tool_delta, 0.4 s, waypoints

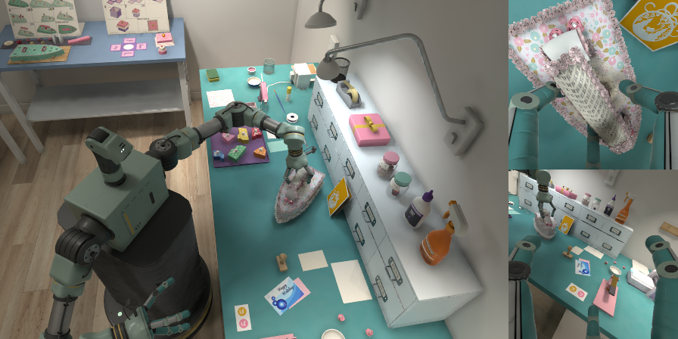R -178 1029 353, 88 7 48, 47 12 -88, 142, tips 0 -82 147, 71 41 147, -71 41 147. L 234 1182 967, 19 98 -11, 85 -22 -48, 67, tips 0 46 146, 34 -20 146, -34 -19 146. Base. Camera 1304, 3 76 65, 100 -3 0

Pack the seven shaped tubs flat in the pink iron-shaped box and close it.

R500500500 L500500500500500500476t500485501i488507501m512507501 B500500500
